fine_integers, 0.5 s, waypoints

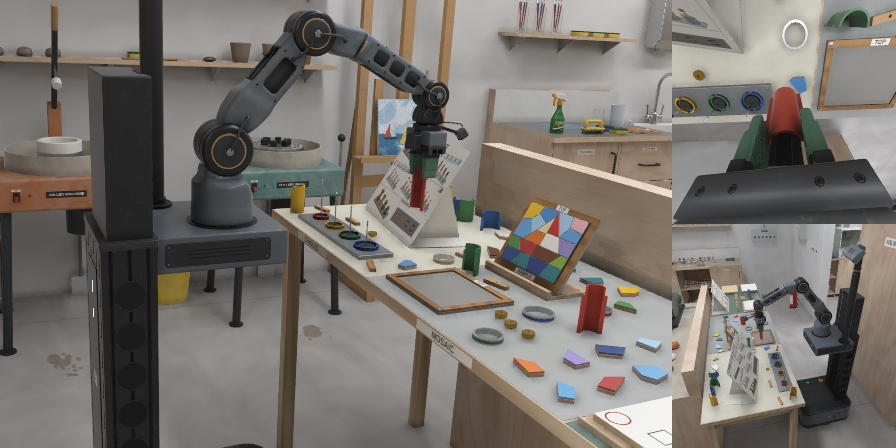R 560 -29 1082, -1 0 -100, 13 -99 0, 37. Base. Camera -400 -1548 1426, 42 87 -27, 91 -42 5
55998,-2888,108203,-31348,-2013,198,3741,0,0,0

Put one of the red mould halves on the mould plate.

55881,11117,107023,-30522,7608,213,2600,0,0,0
